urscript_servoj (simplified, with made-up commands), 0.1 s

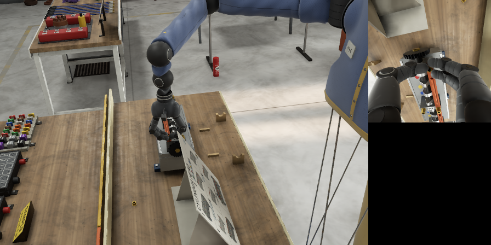R joints 88 43 -100 101 -80 -4 164, 754 -260 178, 0 -1 -100, 96 -28 0, 1, tips 0 -14 159, 15 5 157, -15 14 161. Torso joints 853. Base. Camera 873 1090 1081, -12 -84 -52, -98 17 -5
servoj([1.5431, 0.7554, -1.7451, 1.7693, -1.3925, -0.0658, 2.8632])
rq_move(254)
set_thumb([0.000, -0.014, 0.159])
set_index([0.015, 0.005, 0.157])
set_middle([-0.015, 0.014, 0.161])
set_torso([0.853])
set_base([0.000, 0.000, 0.0000])

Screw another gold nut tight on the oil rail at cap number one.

servoj([1.5432, 0.7560, -1.7463, 1.7729, -1.3917, -0.0740, 2.8656])
rq_move(255)
set_thumb([0.000, -0.007, 0.154])
set_middle([-0.015, 0.004, 0.156])
set_base([0.000, 0.000, -0.0003])
